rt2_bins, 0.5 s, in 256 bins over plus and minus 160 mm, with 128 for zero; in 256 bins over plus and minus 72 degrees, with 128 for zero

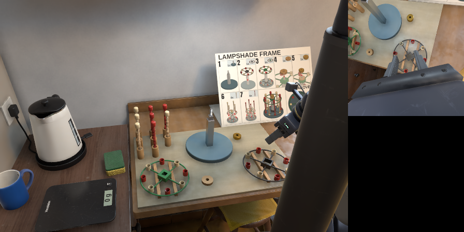R 413 57 142, 36 36 -86, 71 -71 0, 43. Base. Camera -265 261 623, 84 13 -53, 14 -99 -2

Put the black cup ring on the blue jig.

0 130 127 86 139 116 152 155 128 128 128
